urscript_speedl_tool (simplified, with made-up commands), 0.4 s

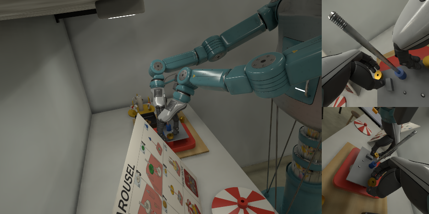R -48 458 813, 0 100 0, -10 0 -99, 30, tips 15 24 124, 24 69 125, 7 70 125. L -24 456 692, 0 100 0, 81 0 59, 31, tips 15 -24 125, 24 -70 125, 6 -70 126. Base. Camera 1338, -6 44 90, 99 13 0

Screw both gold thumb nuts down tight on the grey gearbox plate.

right: speedl(in_tool([0.001, 0.000, 0.000, -0.01, 0.00, -0.01]), a=5)
right: rq_move(185)
right: set_thumb([0.000, 0.008, 0.001])
right: set_index([0.000, -0.006, 0.000])
right: set_middle([0.000, -0.011, 0.000])
left: speedl(in_tool([0.000, 0.001, 0.000, 0.00, 0.01, -0.01]), a=5)
left: rq_move(192)
left: set_thumb([0.000, -0.016, 0.000])
left: set_index([0.000, 0.013, 0.000])
left: set_middle([0.000, 0.013, 0.000])
set_base([0.000, 0.000, 0.000])
